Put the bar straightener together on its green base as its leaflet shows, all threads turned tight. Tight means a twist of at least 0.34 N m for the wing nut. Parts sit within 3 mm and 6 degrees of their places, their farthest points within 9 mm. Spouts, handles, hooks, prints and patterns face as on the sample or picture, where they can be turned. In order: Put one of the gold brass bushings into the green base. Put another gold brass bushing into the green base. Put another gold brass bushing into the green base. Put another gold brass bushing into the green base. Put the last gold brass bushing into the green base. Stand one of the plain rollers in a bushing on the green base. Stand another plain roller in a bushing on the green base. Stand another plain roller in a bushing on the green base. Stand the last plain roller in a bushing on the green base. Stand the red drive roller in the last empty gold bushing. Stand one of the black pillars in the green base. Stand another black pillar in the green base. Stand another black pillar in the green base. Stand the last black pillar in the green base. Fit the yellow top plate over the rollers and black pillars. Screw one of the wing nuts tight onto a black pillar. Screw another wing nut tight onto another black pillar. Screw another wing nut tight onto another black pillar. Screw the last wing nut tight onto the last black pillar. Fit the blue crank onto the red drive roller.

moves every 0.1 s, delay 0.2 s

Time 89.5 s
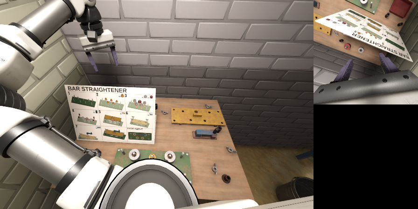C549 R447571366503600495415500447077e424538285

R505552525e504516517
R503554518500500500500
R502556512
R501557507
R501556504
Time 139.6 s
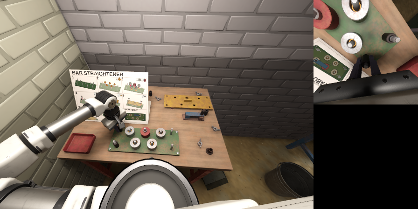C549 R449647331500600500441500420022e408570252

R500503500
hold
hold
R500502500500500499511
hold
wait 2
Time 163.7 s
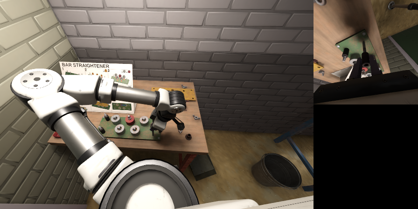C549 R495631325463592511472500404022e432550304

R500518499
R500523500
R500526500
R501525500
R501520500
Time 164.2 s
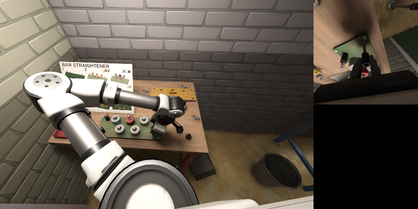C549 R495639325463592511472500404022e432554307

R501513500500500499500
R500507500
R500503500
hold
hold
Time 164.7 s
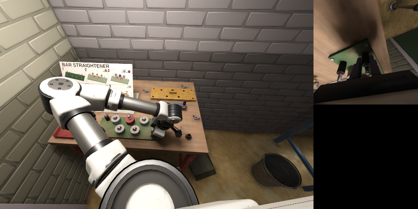C549 R495648325463592511472500404022e433560309

R501501500500500500511
hold
hold
hold
hold
hold
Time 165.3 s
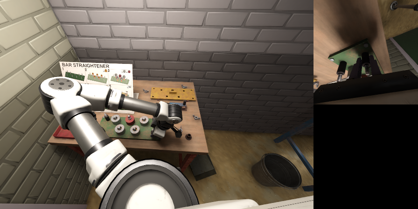C549 R495648325463592511472500404031e434560309

R499496499
R499489500e498497496
R500479500
R501468501
R503465508500499500504
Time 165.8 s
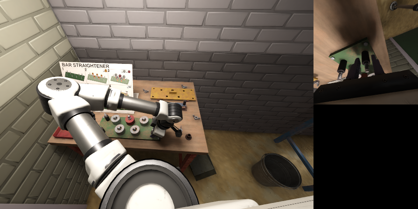C549 R495644325463592511472500404033e433558308

R508470520499499499500
R514479533499498497500
R519486544498497494500
R522491551498496493500
R523494553498496492500
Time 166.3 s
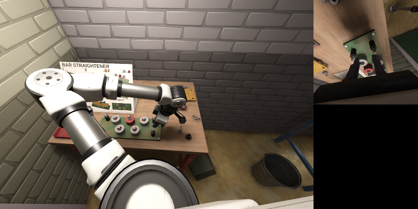C549 R499631334466594509474500403037e434552307

R523497553499496492500
R523499553499496492500
R523500553500496493500
R524501554500496493500
R524502554500496492500
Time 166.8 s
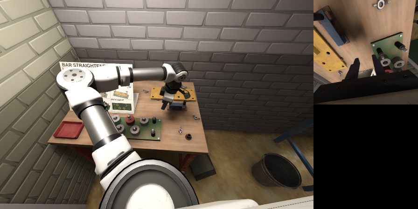C549 R511629361479598503481499402037e443557317

R523504554500496492500
R523506553500496492500
R523509553500496492500
R522514551500497493500
R520521546500497494500
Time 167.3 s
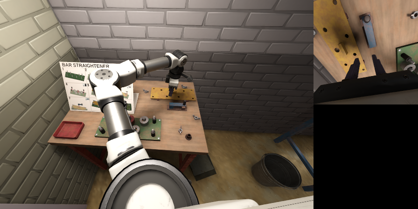C549 R523630388492600500488499401037e458564328

R515523534501498496500
R508521519
R502515508
hold
hold
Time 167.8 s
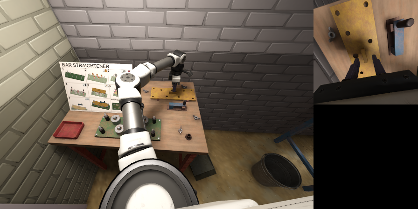C549 R530640405500600499492499400037e474573335

hold
hold
R500504501500499499500
R499510503
R499517502
R500520501
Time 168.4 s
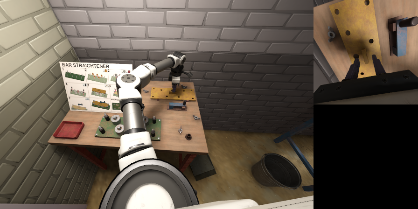C549 R530641406500600500492500400037e474575335

R500517500
R500512500
R500506500
hold
hold
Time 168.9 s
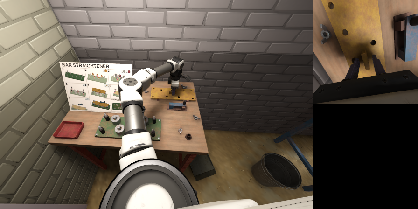C549 R530649406500600500493500400037e475579335

R500500500500499500463
hold
hold
hold
hold
hold
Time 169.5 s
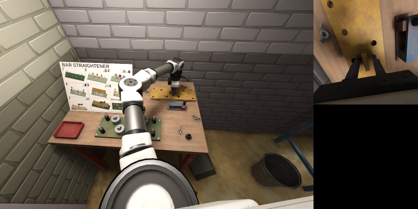C549 R530650406500600500494500400032e475579335

hold
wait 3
R500492500
R500483499
R499464496
R497444491
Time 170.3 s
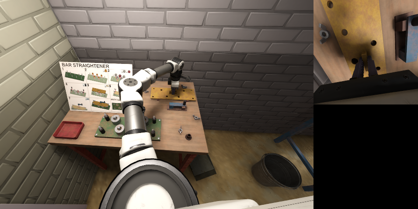C549 R530650406500600500494500400012e475579335

R494430479
R490437467e468472487
R487453456e460480482
R485468449e458485479
R484478444e458485476
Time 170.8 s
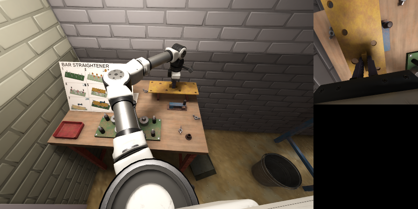C549 R527626396500600500494500400012e466567332

R483485442e460488474
R481490441e461492472
R478491443e461493469
R472493446e461494465
R465493452e461497461
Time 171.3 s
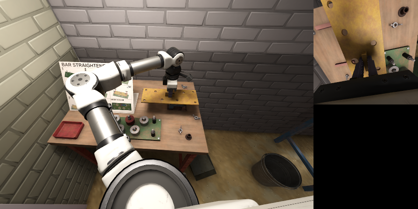C549 R518621368500600500494500400012e445563319

R455493464e461498456
R448493478e465499455
R443494496500499500500e471502459
R443497508e478505466
R447504515500499500500e484507474
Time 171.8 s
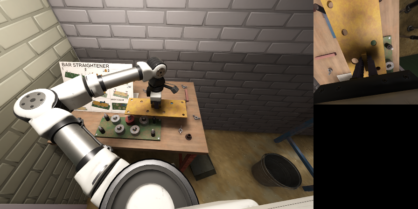C549 R497621350501600500493500400012e425562299

R455511513e489509481
R471513508e493509488
R486511504e497506495
R497504501e500502500
Re500500500
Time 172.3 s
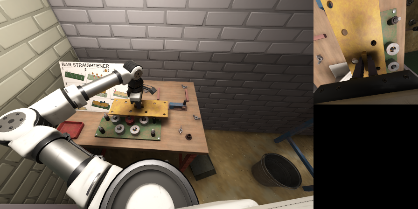C549 R475628355501600499493499400012e417567287

hold
hold
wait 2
R500491499
hold
hold
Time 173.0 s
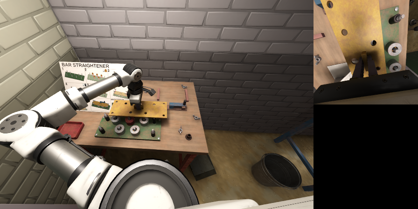C549 R475630355501600499494499400012e416569286

hold
R496492493
R490492486
R481493475
R476494468
R474495466
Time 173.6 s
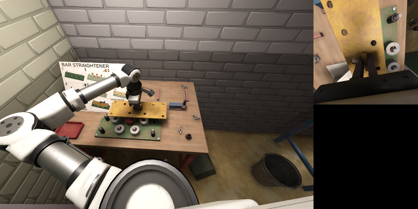C549 R473630353501600499494500400012e415569283

R478496470
R484497478
R491498486
R495498493
R498498497
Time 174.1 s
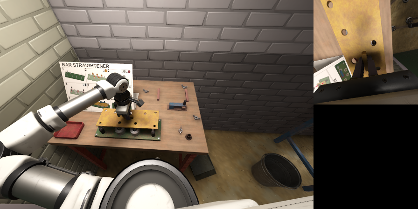C549 R462631338501600500493500400012e409569265

R500498499
R501499499
R501500499
R500501499
R500503500
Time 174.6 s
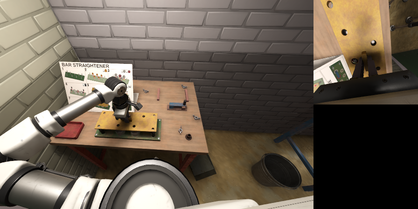C549 R461634337501600500494500400012e409571263

R500505500
R500503499
R500499499
hold
hold
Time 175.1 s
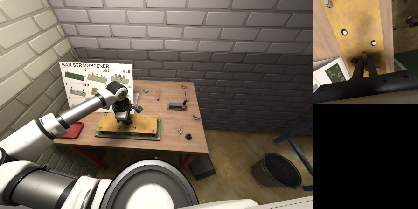C549 R461640337501600500494500400012e409573263

hold
R501494499500501500500
hold
hold
R500500500500500500511
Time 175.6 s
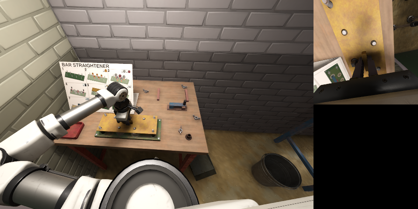C549 R461640337500600500493500400012e409573263

hold
hold
hold
hold
hold
R500499499
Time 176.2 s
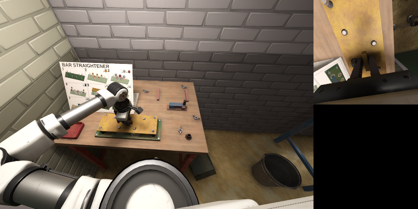C549 R460640337500600500493500400023e409574264

R500493499
R501485500
R504476500500499500500
R509471500500497500524
R519474499500491500500
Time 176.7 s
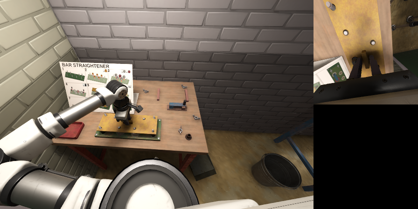C549 R461636337500600500493500400023e409572263

R528481498500486500500
R532489498500482500500
R532493498500480500500
R531495498500480500500
R531496498500480499500
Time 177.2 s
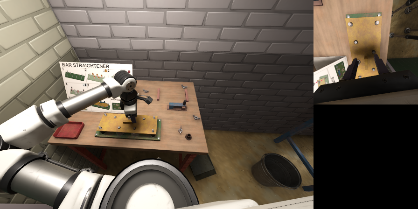C549 R474626336500600500518500402047e411564272

R532497498500480499500
R532498498499480500500
R532499498499480500500
R531499498500480500500
R531500498500480500500
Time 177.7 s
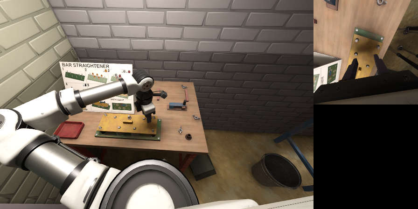C549 R489624335500600500548500412047e415561281

R532500498500480500500
R532501498500480500500
R531502498500480500500
R531503498500480499500
R531504499500480499500
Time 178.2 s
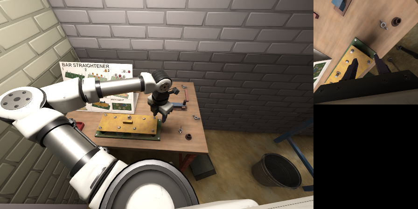C549 R505624334500600500575500434047e423556295

R531506499500480500500
R531508499500480500500
R529511498500480500500
R528514498500480500500
R526517498500480500500
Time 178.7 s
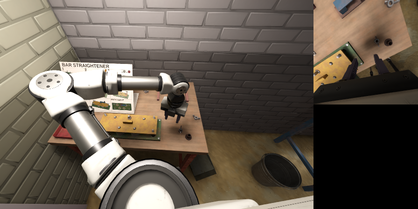C549 R521628333500600499594500465047e434554308

R524520499500481499500
R519526499500482499500
R515530499501484500500
R509527499501489500500
R504520499500495500500
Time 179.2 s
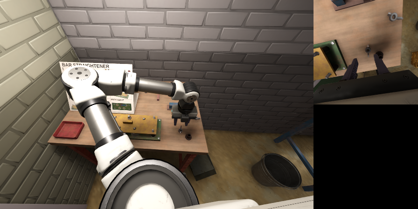C549 R533640333500600500600500500047e447558321

R501510500
hold
R500500500
hold
hold
hold
